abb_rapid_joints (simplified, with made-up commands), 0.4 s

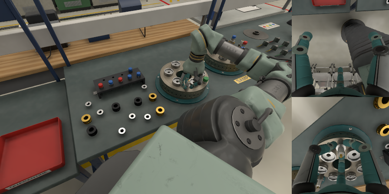R joints 119 116 -111 114 -142 123 137, 206 -593 102, 0 0 -100, 100 0 0, 23, tips 0 -18 147, 20 5 147, -14 13 146. L joints 117 34 -78 117 -103 128 -47, 356 126 364, 0 0 -100, 0 -100 0, 142, tips 0 82 147, 71 -41 147, -71 -41 147. Torso joints 417. Base. Head -53 49. Camera 71 -65 583, 40 -53 -75, -80 -60 0
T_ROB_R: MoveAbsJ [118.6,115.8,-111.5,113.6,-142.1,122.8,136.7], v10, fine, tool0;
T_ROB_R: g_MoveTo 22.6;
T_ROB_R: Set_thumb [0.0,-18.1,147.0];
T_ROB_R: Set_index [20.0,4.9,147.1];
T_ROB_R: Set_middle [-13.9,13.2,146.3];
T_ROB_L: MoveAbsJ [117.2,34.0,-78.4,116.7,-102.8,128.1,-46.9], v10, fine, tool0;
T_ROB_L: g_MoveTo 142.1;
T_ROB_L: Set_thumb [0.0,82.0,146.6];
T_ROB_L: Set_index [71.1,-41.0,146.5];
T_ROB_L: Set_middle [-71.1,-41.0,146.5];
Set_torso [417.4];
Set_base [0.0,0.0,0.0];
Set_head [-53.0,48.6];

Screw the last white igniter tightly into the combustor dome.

T_ROB_R: MoveAbsJ [117.8,115.4,-109.6,113.8,-142.0,124.1,136.4], v20, fine, tool0;
T_ROB_R: g_MoveTo 43.3;
T_ROB_R: Set_thumb [0.0,-32.3,146.8];
T_ROB_R: Set_index [30.0,14.4,146.9];
T_ROB_R: Set_middle [-27.4,18.0,146.3];
T_ROB_L: MoveAbsJ [117.2,33.9,-78.4,116.7,-102.8,128.1,-46.9], v10, fine, tool0;
Set_base [0.0,-0.1,0.0];
